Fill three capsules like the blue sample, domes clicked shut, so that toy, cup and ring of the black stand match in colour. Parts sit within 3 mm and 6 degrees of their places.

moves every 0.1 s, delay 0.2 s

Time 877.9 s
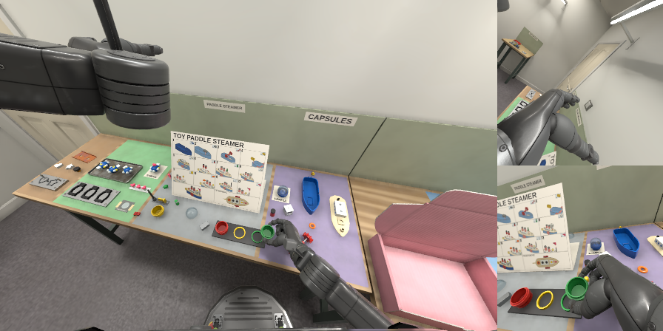C546 R516654316433567530541500591029t515516625i515575626m506545563r490543556l478542551e594625224 L438522351497509600600506502096t515512623i521394624m504394625r487393622l472396602e394506284 E499546

R481515504498500496500
R482517503498500497500
R489517502499500498500
R496516501
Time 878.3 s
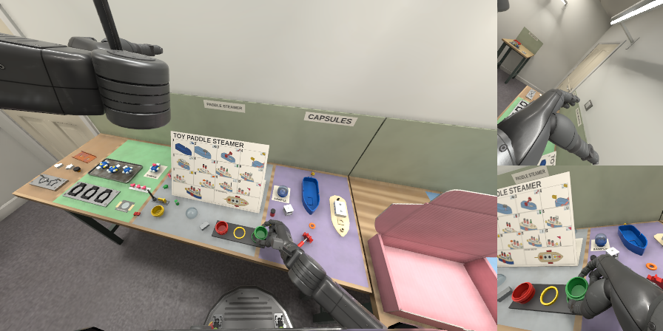C546 R509659317435571528540501591029t515516625i515575626m506545563r490543556l478542551e588629226 L438522351497509600600506502096t515512623i521394624m504394625r487393622l472396602e394506284 E499546

R500512500
R501507500
hold
hold
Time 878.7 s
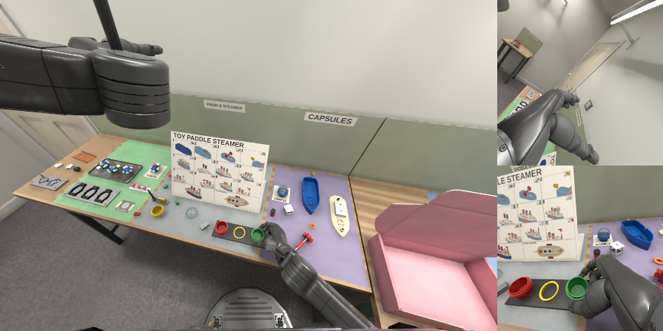C546 R507664318436571528541501591029t516516625i515575626m506545563r490543556l478542551e584631226 L438522351497509600600506502096t515512623i521394624m504394625r487393622l472396602e394507284 E499546

hold
R499499500
R500493500
R503485500
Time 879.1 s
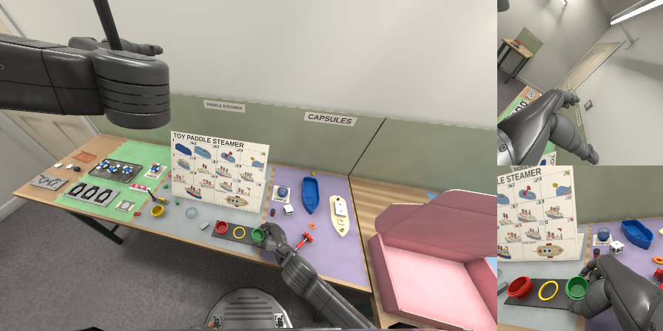C546 R507665318436571528540501591029t516516625i516575626m506545563r490543556l478542551e584631226 L438522351497509600600506502096t515512623i521394624m504394625r487393622l472396602e394506284 E499546

R508479499e512495504
R514479498e518492503
R518483498e519490501
R515487498e516492499
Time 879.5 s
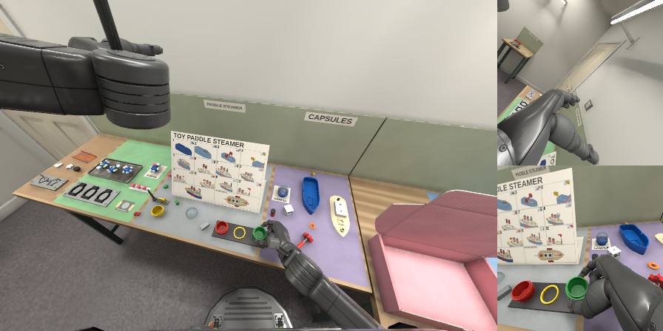C546 R510658317436572528540501591029t515516625i515575626m506545563r490543556l478542551e586630226 L438522351497509600600506502096t515512623i521394624m504394625r487393622l472396602e394507284 E499546

R510491499e510494500
R504496500
hold
R500500500
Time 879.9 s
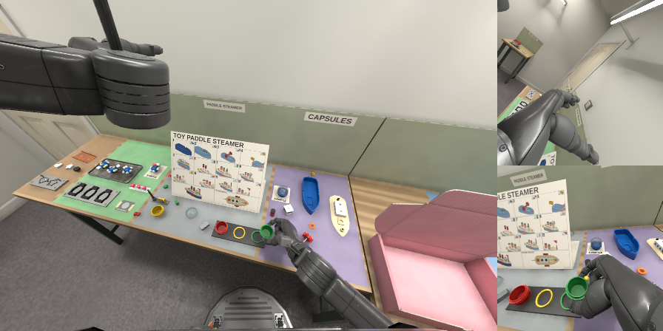C546 R515653316436572528540501591029t515516625i515575626m506545563r490543556l478542551e593626226 L438522351497509600600506502096t515512623i521394624m504394625r487393622l472396602e394506284 E499546

hold
R499500501
R493505502499500498500
R486511503499500496500
R482515503499500496500
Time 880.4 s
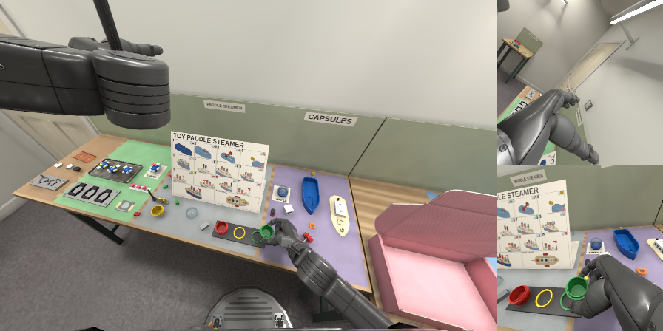C546 R515654317436572528540501591029t515516625i515575626m506545563r490543556l478542551e593626226 L438522351497509600600506502096t515512623i521394624m504394625r487393622l472396602e394507284 E499546

R482518503498500496500
R489518502
R497516501
R500511500e500500499
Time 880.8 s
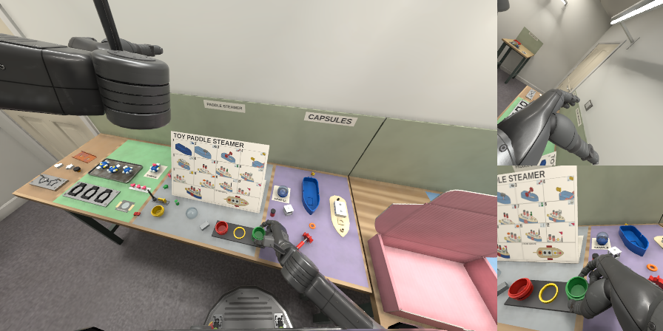C546 R508661318441576526540501591029t515516625i515575626m506545563r490543556l478542551e585631228 L438522351497509600600506502096t515512623i521394624m504394625r487393622l472396602e394507284 E499546

R501506500
hold
hold
R500501500
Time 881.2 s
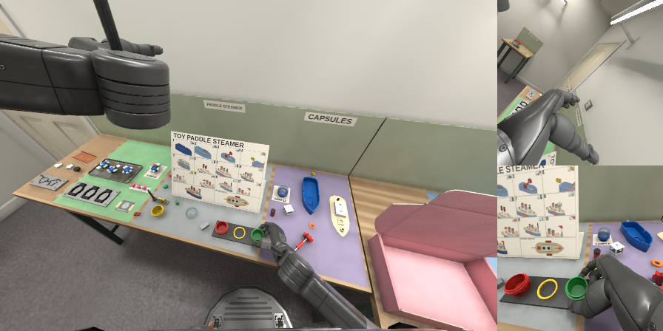C546 R507665318441576526540500591029t515516625i516575626m506545563r490543556l478542551e583631228 L438522351497509600600506502096t515512623i521394624m504394625r487393622l472396602e394507284 E499546

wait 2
L501502502499500499500
L502509504497502497500
L503519507495504494500
L504530509491505490500e495511505
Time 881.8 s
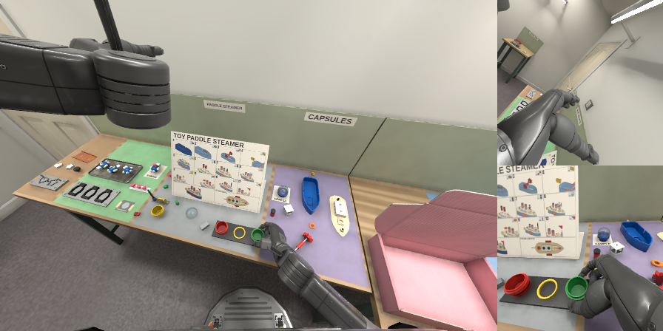C546 R507665318441576526540500591029t515516625i516575626m506545563r490543556l478542551e583631228 L438523352498510599600505502096t515512623i521394624m504394625r487393622l472396602e394507284 E499546

L506540509488506487500e494514506
L509550508485507483500e492518507
L513559505482507478500e490523509
L516566500479506474500e488528509
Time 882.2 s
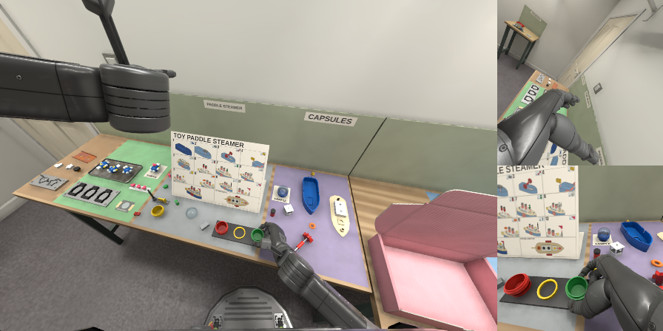C546 R507665318441576526541500591029t515516625i516575626m506545563r490543556l478542551e583631228 L441539355509524597599488494096t515512623i521394624m504394625r487393622l472396602e392511287 E499546

L520570493477504470500e487530507
L525573484475502465500e484533504
L529569476473499462500e484533501
L533565468470495459500
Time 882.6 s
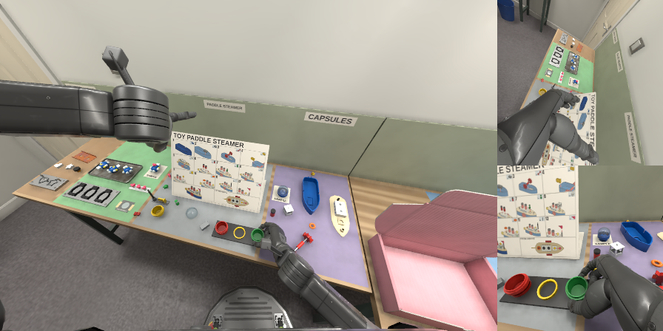C546 R507665318441576526540500591029t515516625i516575626m506545563r490543556l478542551e583631228 L448566354528544586588452496096t515512623i521394624m504394625r487393622l472396602e387523290 E499546

L536556461468490457500
L538544458467485456500
L538532459465480455500
L535520463462475455500
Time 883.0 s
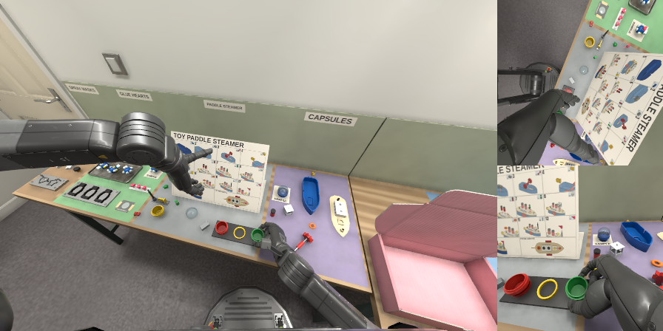C546 R507665318441576526540500591029t515516625i516575626m506545563r490543556l478542551e583631228 L465597337554553566536415539096t515512623i521394624m504394625r487393622l472396602e380539291 E499546

L529509471461471457500
L523501481460467459500
L514497492460464461500
R501501500 L504496503461463465500
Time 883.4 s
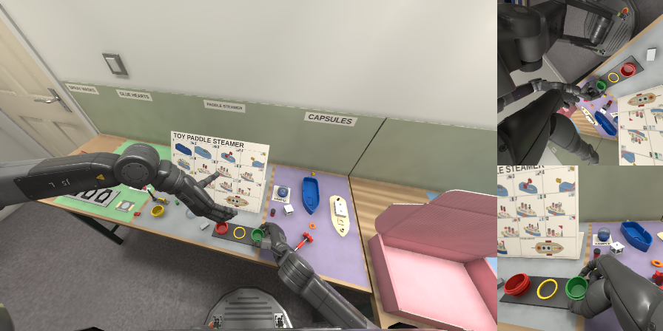C546 R507665318441576526540500591029t515516625i516575626m506545563r490543556l478542551e583631228 L478604323562550561470444577096t515512623i521394624m504394625r487393622l472396602e373556285 E499546

L494499511462462468500
L485504517463461471500
L476511520464461475500
L469517520466462478500
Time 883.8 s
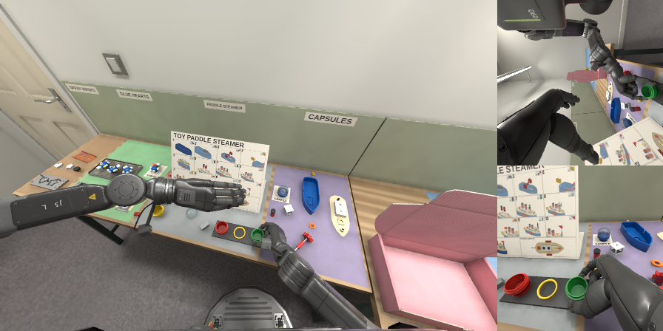C546 R507665318441576526540500591029t515516625i516575626m506545563r490543556l478542551e583631228 L479604324553558562415528545096t515512623i521394624m504394625r487393622l472396602e368566273 E499546

L464523518469463481500
L461527513471465485500
L460528509474467488500
L461528504478470490500
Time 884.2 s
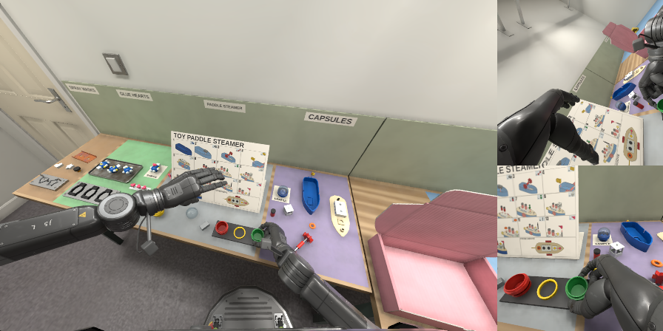C546 R507665318441576526540500591029t515516625i516575626m506545563r490543556l478542551e583631228 L464613332539574555425560473096t515512623i521394624m504394625r487393622l472396602e364571262 E499546

L464527500482474493500
L469524498484477495500
L474519496487481497500
L481514496491487498500
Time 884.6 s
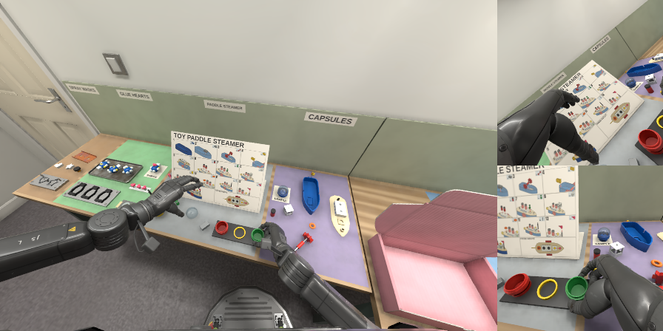C546 R507665318441576526540500591029t515516625i516575626m506545563r490543556l478542551e583631228 L447626332529586543455552427096t515512623i521394624m504394625r487393622l472396602e362569254 E499546

L488509497494491499500
L495505499
L499501500499499500500
L501500501
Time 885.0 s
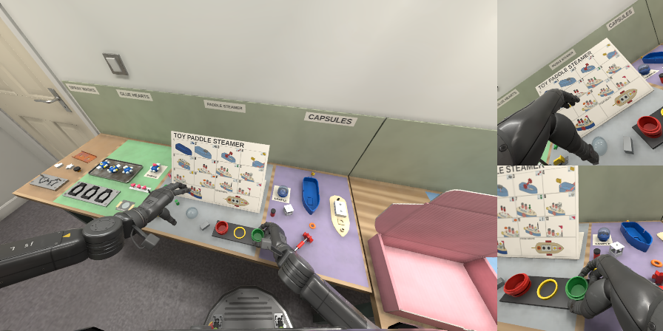C546 R507665318441576526541500591029t515516625i516575626m506545563r490543556l478542551e583631228 L439632330524590537472543414096t515512623i521394624m504394625r487393622l472396602e361568251 E499546

hold
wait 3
L502499502
hold
L502499502
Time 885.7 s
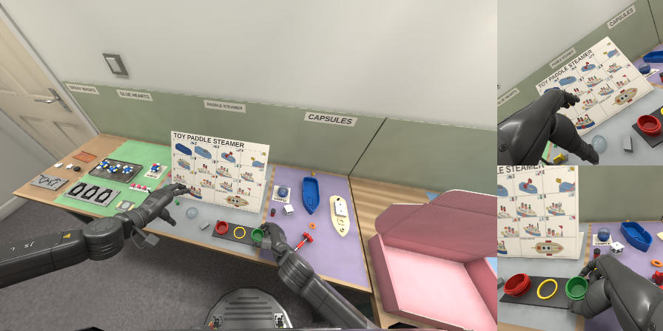C546 R507665318441576526541500591029t515516625i516575626m506545563r490543556l478542551e583631228 L439632330524590537472542414096t515512623i521394624m504394625r487393622l472396602e361568251 E499546

hold
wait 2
Li499500500m500504500
Li498500500m500524497r500516501l500505502
Li496500500m501550480r500543492l502529507
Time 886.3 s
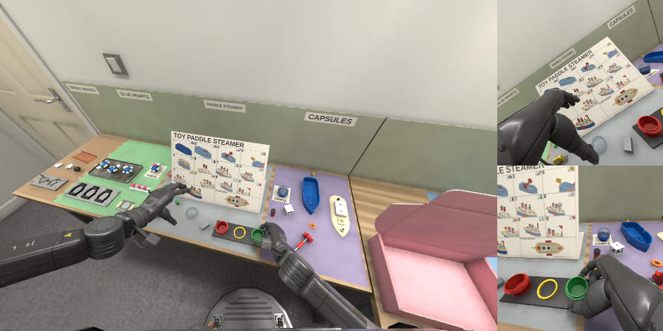C546 R507665318441576526541500591029t515516625i516575626m506545563r490543556l478542551e583631228 L439632331524590537472543414096t515512623i521394624m504394625r487393622l472396602e361568251 E499546

Li495500500m502554456r502562465l506558491
Lm502533457r503547448l507558463
Lm501512474l505532455
Ll501507470
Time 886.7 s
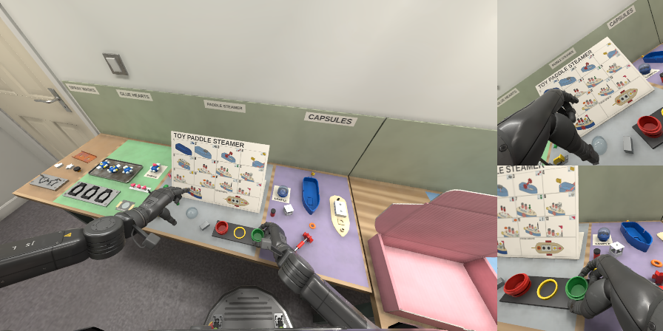C546 R507665318441576526541500591029t515516625i516575626m506545563r490543556l478542551e583631228 L439632331524590537472543414074t515512623i516395624m505451593r488451600l476443603e361568251 E499546

Lm500501495l500499487
Rt501510498i500490498 Lt500499501i500502501r500499496
Rt500504500i500496500 L495498508498497500500t500493501i500507501m500500497
Rt500499500i500501500 L486497516496494499500t500488501i500512501
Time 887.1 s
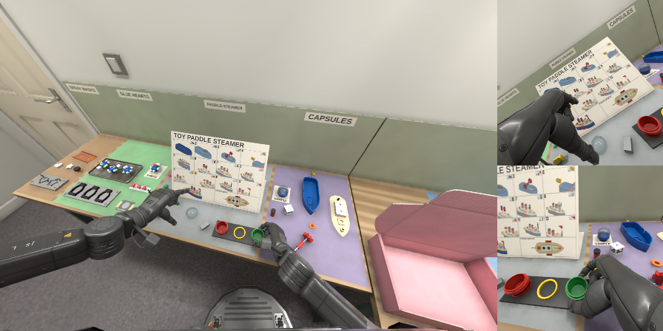C546 R507665318441576526541500591029t515516625i516575626m506545563r490543556l478542551e583631228 L439632331524590537472543414071t515512623i515396624m506456577r490460570l479461563e361568251 E499546

Rt500499500 L478498525494491498500t500486501i500512500r500500499
R501499500t500498500i500502500 L471499533492489498500i500511500
R502491500t500498500i500502500 L467502538491487498500i500511500
R504482500t500496500i500505500m500500501 L465507540490485498500t500497498i500511500
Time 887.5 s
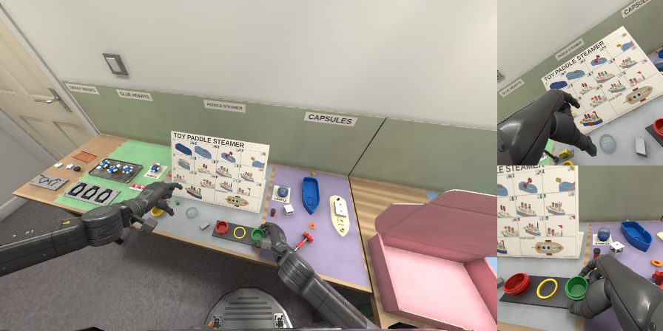C546 R507665318441576526541500591032t516515625i516577626m506545563r490543556l478542551e583631228 L433632337523591534480538410054t515501626i515409626m506456574r490459567l479461560e361567252 E499546

R513475501501503500500t500495500i500507500m500499505r500499502l500499504 L465511540490485497500t500492500i500511500
R523471503501506501500i500505500m500498507r500498506l500499503e512494498 L465514540490485497500t500489500i500512500
R533473506502509502500m500499507r500498504l501498506e516492495 L464517539490485498500t500489500i500505500
R541479509502512503500m500500506r500498506l501499504e516490490 L466519537490486498500t500490500i500505500
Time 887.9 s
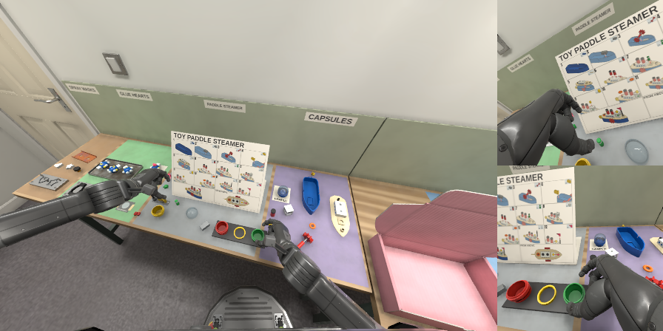C546 R510659318441576527542500591038t516511625i515582626m506545565r490543556l478541552e585631227 L418635353520595524501525403039t515493624i515422626m506456574r490460567l479461560e363568259 E499546

R545486509502514503500r500499505l500500503e515489486 L468520535491487498500t500490500
R547490509503514503500t499500500l500500502e514489485 L470522533492488498500t500494499i500511498r500500499l500499499
R549494510503514503500m500500501r500500502e512490484 L475521527494489498500t500500499i500501500
R548497510503515503500r500500501e509491485 L481518520495491499500t500499500i499500500
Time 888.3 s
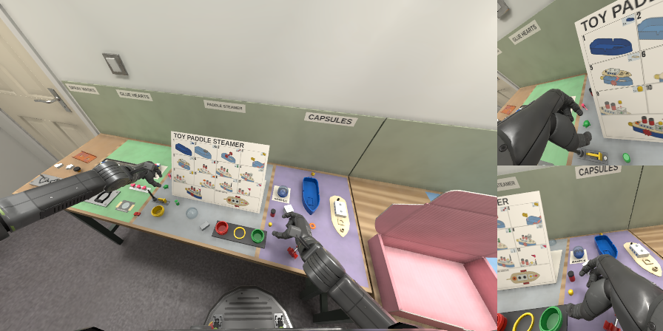C546 R529649321445573541559499581041t516508625i515584626m506544573r490540564l478540558e592626224 L401645371520597513524508403021t515479625i516430626m506456574r490460567l479461560e368572272 E499546

R544500509503514503500r500500501l501500501 L487512514497494500500t500498500i500496500
R538504507503512502500 L493507508498497500500
R530505505502509502500 L497503503i500498500
R521504504501506501500 L499500501
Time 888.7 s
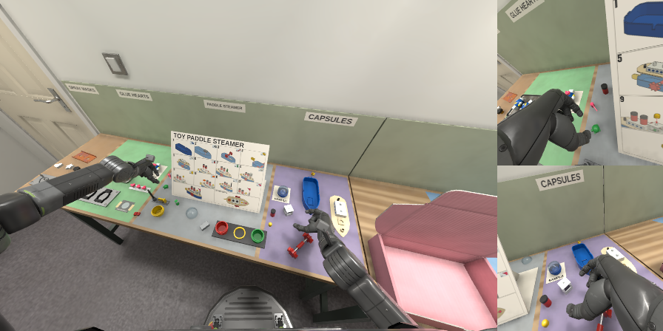C546 R549647326452568555575499567040t515509625i515584626m506544574r490540566l479539559e597622217 L393652379521597508535500406018t515477624i515432625m506456574r490460566l479460559e374575281 E499546

R512503503501504500500
R504501501
hold
hold
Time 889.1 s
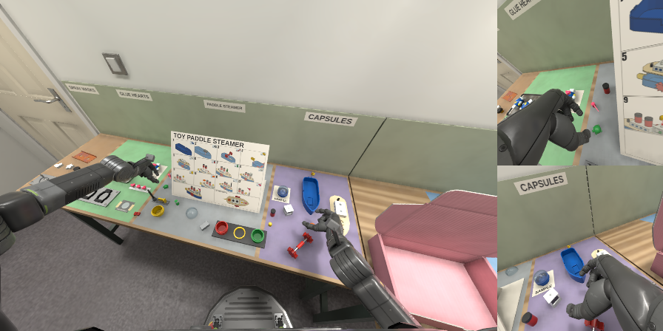C546 R557649328455566560580499561040t515509625i515584626m506544574r490540566l479539559e596621214 L392653380521597508536500407018t515476624i516430625m506456574r490460566l479460559e375576282 E499546

hold
hold
hold
L500499499
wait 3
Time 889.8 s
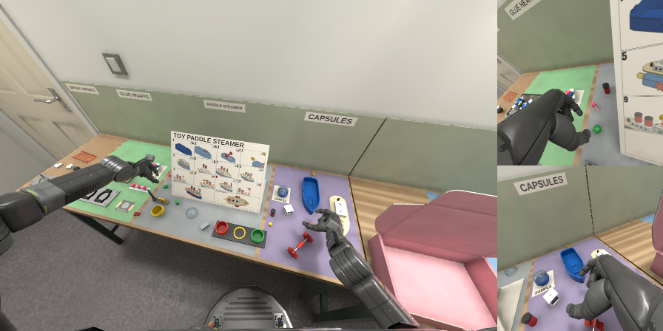C546 R557649327456566560580499560040t515509625i515584626m506544574r490540566l479539559e596621214 L392653380521597508536500407018t515476624i515430625m506456574r490460566l479460559e375576282 E499546

L504508501
L507517501500499500500
L508523501
L508525502
L506523501
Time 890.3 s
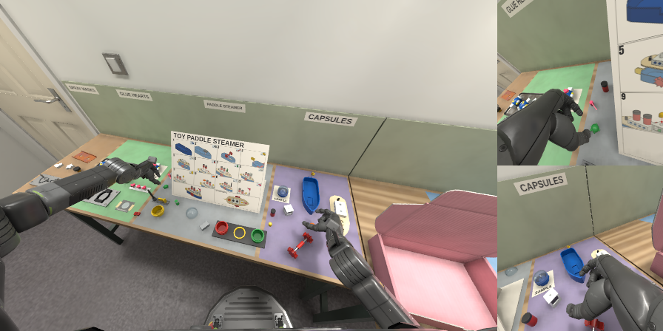C546 R557649328456566560580499560040t515509625i515584626m506544574r490540566l479539559e596622214 L393656380521597508536500407018t515476624i515430625m506456574r490460566l479460559e376578283 E499546

L504518501
L502512500
L502507500
L500503500
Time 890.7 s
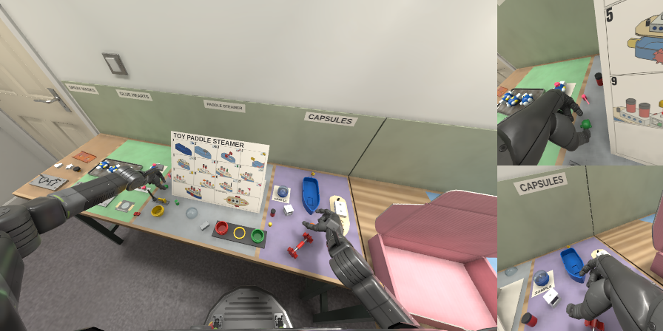C546 R557649327456566560580499560040t515509625i515584626m506544574r490540566l479539559e596622214 L396666380521597508536500407018t515476624i515430625m506456574r490460566l479460559e380583285 E499546

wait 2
Lt500498500i500503500
Lt500497500i500504500m500500497r500500498l500500498
Lt500496499i500504499r500500497
Li500503499m500500497l500500497
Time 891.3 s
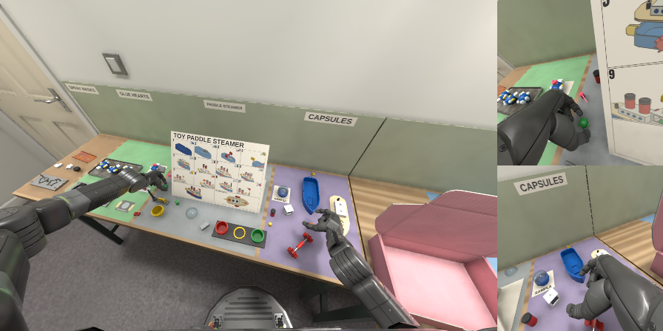C546 R557649328456566560580499560040t515509625i515584626m506544574r490540566l479539559e596622214 L396669380521597508536500407017t515476624i516431625m506456574r490460566l479460559e381584286 E499546

L501498500t500497500i500503500m500500497r500500497
L501493500i500501500r500499498
L500485500t499500501i499501501m500500504r500500504l500501503
L500476497t499498501i499503501
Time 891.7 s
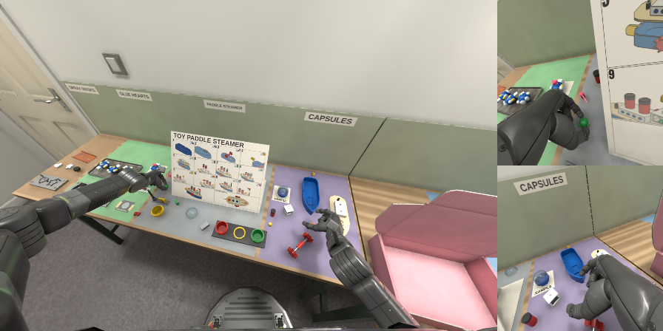C546 R557649327456566560580499560040t515509625i515584626m506544574r490540566l479539559e596621214 L396668380521597508536500407011t516472623i516435625m506456570r490460562l478460556e381584286 E499546

L501468493500501500500t500497500i500503500
L503459487500503500500t500496500i501506500
L506455481500504500500t500495500i501506500e480474480
L517460478500505500500
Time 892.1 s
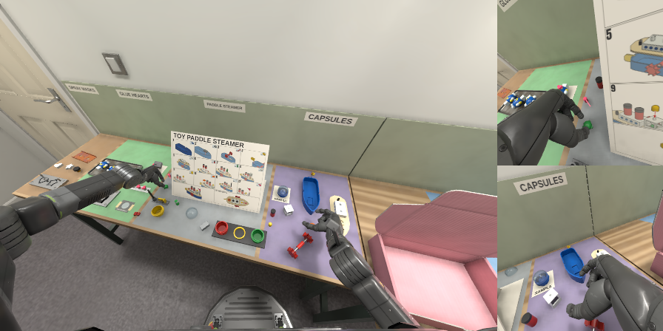C546 R557649327456566560580499560040t515509625i515584626m506544574r490540566l479539559e596621214 L396659379521597508536500407008t515470624i515438626m506456574r490460566l478461559e376580282 E499546

L529467476499506500500t500496500i501506500
L540478476499507500500t500496500i501506500
L546486477499507500500t500496500
L548493479499507500500t500496500i500503499
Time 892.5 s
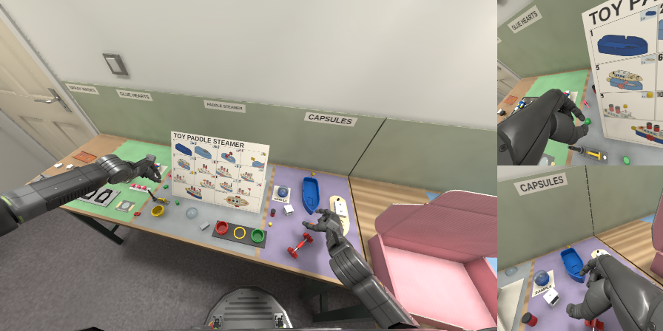C546 R557649328456566560580499560040t515509625i515584626m506544574r490540566l479539559e596622214 L403642370521597507529501404000t515465624i516444626m506456574r490460566l478461559e369571274 E499546

L549497480500507499500t500495500
L550499481500507499500t500497500i500501500
L550500481500507500500t500496498i501506498m500500498r500500498l501499499e508506513
L550501481500507500500t500496498i501507498m500500497r500500497l501499498e510506516
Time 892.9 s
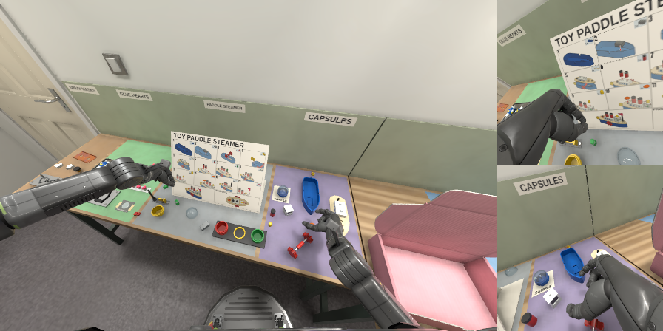C546 R557649328456566560580499560040t515509625i515584626m506544574r490540566l479539559e595622214 L423638360522598505519500402000t515461625i517448626m506456574r490460566l478461559e369572274 E499546

L551502482499507500500m500500497l501499498
L549502482499507500500m500500497r500500497l500500498
L550502482500507500500m500500497l500500498
L549502482500507500500r499499498
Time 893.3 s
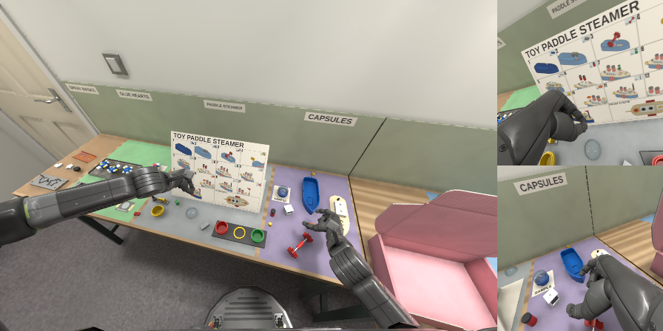C546 R557649328456566560580499560040t515509625i515584626m506544574r490540566l479539559e595622214 L445638351522598502509500400000t515460624i517449625m506456571r490460564l479460557e373575280 E499546

L550502481500507500500e523513523
L549503481500506500500i501504499r500499499e525513523
L548503481500506500500e528515522
L549504478499506499500r500500499e531517521
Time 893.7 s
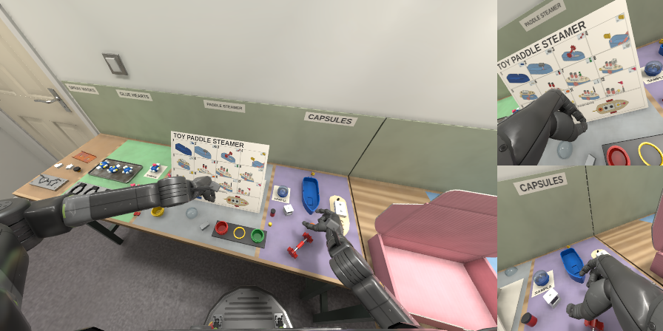C546 R557649328456566560580499560040t515509625i515584626m506544574r490540566l479539559e595622214 L467639342522598500498500400000t515460624i517449625m506456569r490459561l479460555e382581289 E499546

L547504478500506499500t500496499e533517519
L544506477500505500500e534517516
L539508477500504500500e533517512
L530508478
